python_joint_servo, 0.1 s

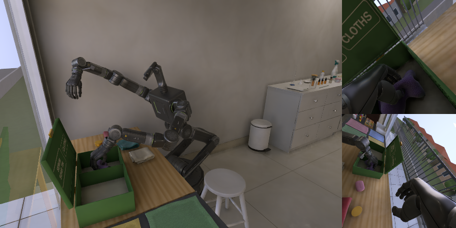R joints 143 13 -108 28 -46 83 152, 695 -133 1073, 0 0 -100, 68 74 0, 28, tips 15 26 124, 21 68 126, 4 68 125, -13 69 122, -28 71 109. L joints 87 36 -53 74 58 -72 14, 723 239 755, 0 0 -100, -97 26 0, 12, tips 18 -35 124, 22 -63 126, 4 -62 125, -13 -59 123, -27 -57 109. Torso joints 97. Base. Camera 978 1249 1419, -56 -75 -35, -80 60 -1
right.servo_j([2.499, 0.221, -1.887, 0.492, -0.807, 1.452, 2.644])
right.gripper.move(0.028)
right.move_thumb(0.015, 0.026, 0.124)
right.move_index(0.021, 0.068, 0.126)
right.move_middle(0.004, 0.068, 0.125)
right.move_ring(-0.013, 0.069, 0.122)
right.move_little(-0.028, 0.071, 0.109)
left.servo_j([1.527, 0.629, -0.918, 1.291, 1.004, -1.257, 0.237])
left.gripper.move(0.012)
left.move_thumb(0.018, -0.035, 0.124)
left.move_index(0.022, -0.063, 0.126)
left.move_middle(0.004, -0.062, 0.125)
left.move_ring(-0.013, -0.059, 0.123)
left.move_little(-0.027, -0.057, 0.109)
torso.move(0.097)
base.move(0.000, 0.000, 0.000)

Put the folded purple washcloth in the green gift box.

right.servo_j([2.499, 0.221, -1.887, 0.491, -0.807, 1.452, 2.644])
right.move_thumb(0.015, 0.025, 0.124)
left.servo_j([1.503, 0.628, -0.920, 1.288, 0.994, -1.230, 0.236])
left.gripper.move(0.000)
left.move_thumb(0.019, -0.063, 0.111)
left.move_index(0.021, -0.044, 0.119)
left.move_middle(0.004, -0.053, 0.121)
left.move_ring(-0.013, -0.056, 0.121)
left.move_little(-0.027, -0.058, 0.109)
